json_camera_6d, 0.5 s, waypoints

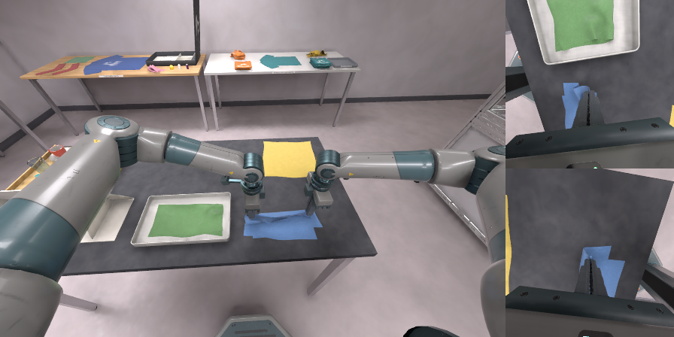R 224 169 735, 0 70 72, 6 71 -70, 3. L -4 179 725, 0 70 72, -5 -72 70, 2. Base. Camera 684, 0 -70 -71
{"right": {"position": [0.224, 0.169, 0.735], "rotation": [0.998, -0.044, 0.040, 0.059, 0.715, -0.697], "gripper": 0.003}, "left": {"position": [-0.004, 0.179, 0.725], "rotation": [-0.999, 0.038, -0.039, -0.054, -0.716, 0.696], "gripper": 0.002}, "base": [0.000, 0.000, 0.000]}

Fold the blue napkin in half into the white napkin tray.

{"right": {"position": [0.224, 0.173, 0.752], "rotation": [0.998, -0.044, 0.039, 0.059, 0.717, -0.695], "gripper": 0.004}, "left": {"position": [-0.005, 0.182, 0.743], "rotation": [-0.998, 0.038, -0.040, -0.055, -0.719, 0.693], "gripper": 0.003}, "base": [0.000, 0.000, 0.000]}
